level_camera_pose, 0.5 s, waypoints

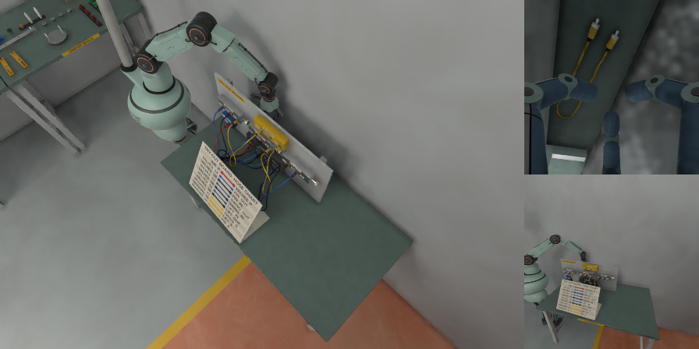R 13 1353 975, 4 100 3, 84 -5 54, 32, tips 0 -24 133, 20 12 132, -21 12 133. Base. Camera 2278, -2 90 43, 100 2 0
R503838494504600503584495554032t500500500i500500500m500500500 B500500500

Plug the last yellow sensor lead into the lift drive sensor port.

R503874495504600503584495555032i500500501
